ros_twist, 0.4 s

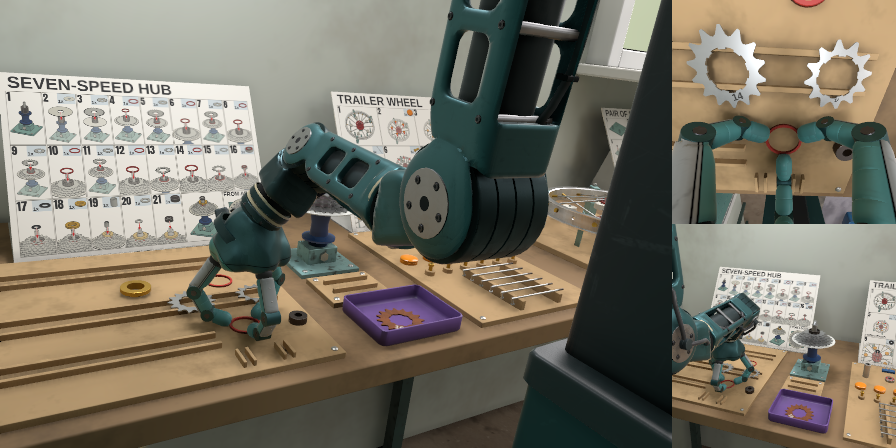R 388 43 -1, 0 0 -100, -49 -87 0, 35, tips 0 -26 135, 22 13 136, -22 13 135. Base. Camera -198 317 367, 79 -53 -32, -52 -84 11

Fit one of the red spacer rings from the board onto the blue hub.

twist: {linear: {x: -0.001, y: 0.000, z: 0.058}, angular: {x: 0.00, y: 0.00, z: 0.00}}
gripper: {position: 0.020}
thumb: {thumb_x: 0.000, thumb_y: 0.005, thumb_z: -0.002}
index: {index_x: -0.005, index_y: -0.003, index_z: -0.001}
middle: {middle_x: 0.005, middle_y: -0.005, middle_z: -0.001}
cmd_vel: {linear: {x: 0.000, y: 0.000}, angular: {z: 0.000}}
